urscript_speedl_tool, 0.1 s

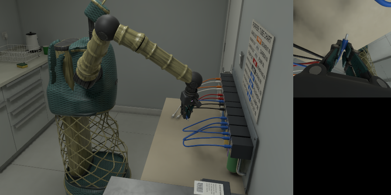R 217 679 1285, -7 95 29, -96 1 -28, 13. Base. Camera 1688, 0 41 91, 100 0 0

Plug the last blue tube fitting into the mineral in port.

speedl(in_tool([-0.013, -0.011, -0.187, -0.29, 0.32, -1.05]), a=5)
rq_move(254)
set_base([0.000, 0.000, 0.00])
